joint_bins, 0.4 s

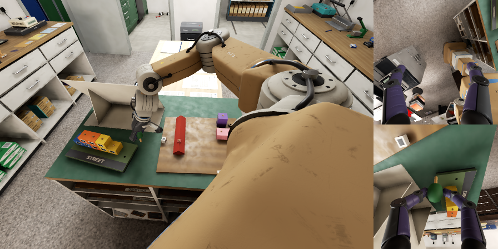R joints 82 46 -102 99 -55 -23 40, 466 -295 126, 37 7 -93, -13 99 2, 26, tips 0 -23 145, 0 20 146. L joints 150 0 146 46 -44 114 -162, 383 426 629, 0 0 -100, 0 -100 0, 126, tips 0 75 146, 0 -74 147. Torso joints 659. Base. Head -56 49. Camera 60 -66 666, 37 -55 -75, -83 -56 0

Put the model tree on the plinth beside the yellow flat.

120 60 125 80 115 116 176 22 128 128 128 128 128 128 128 128 127 128 129 129 128 255 128 128 128 128 128 128 127 128 128 128 128 128
